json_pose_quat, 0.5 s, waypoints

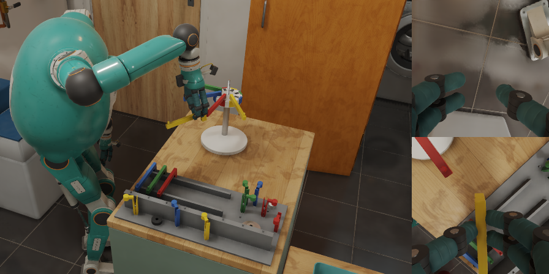R 389 -448 1142, 14 -7 -99, 33 -94 11, 4, tips 0 -10 145, 12 11 146, -12 11 146. L 66 331 372, -7 -6 -100, -36 -93 8, 30, tips 0 24 146, 12 -23 147, -12 -23 147. Base. Camera 174 -1514 1829, 18 79 -58, 98 -19 5
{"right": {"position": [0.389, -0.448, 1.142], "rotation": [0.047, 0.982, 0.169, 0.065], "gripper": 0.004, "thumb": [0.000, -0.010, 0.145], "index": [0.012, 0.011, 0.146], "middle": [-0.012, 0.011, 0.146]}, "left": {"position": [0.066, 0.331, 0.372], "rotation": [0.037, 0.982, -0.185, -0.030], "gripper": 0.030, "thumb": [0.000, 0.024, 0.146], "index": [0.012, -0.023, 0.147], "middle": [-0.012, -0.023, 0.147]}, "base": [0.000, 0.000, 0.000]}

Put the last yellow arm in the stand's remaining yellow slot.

{"right": {"position": [0.456, -0.370, 1.205], "rotation": [0.000, 0.943, -0.318, 0.097], "gripper": 0.000, "thumb": [0.000, 0.010, 0.135], "index": [0.012, -0.005, 0.139], "middle": [-0.012, -0.006, 0.139]}, "left": {"position": [0.067, 0.331, 0.372]}}
